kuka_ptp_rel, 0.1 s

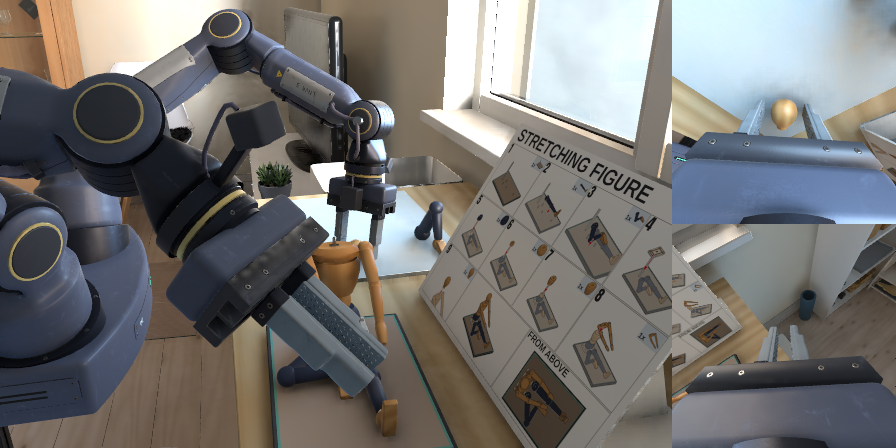R joints 130 33 112 113 91 -38 51, 393 -568 229, 65 -45 -61, -58 -82 -1, 17. L joints 2 59 31 74 142 -69 84, 532 38 27, -14 -13 -98, 71 -70 0, 55. Torso joints 414. Base. Camera 317 -891 462, 18 91 -38, 98 -20 -2

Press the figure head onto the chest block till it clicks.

L: GRIP(27.6)
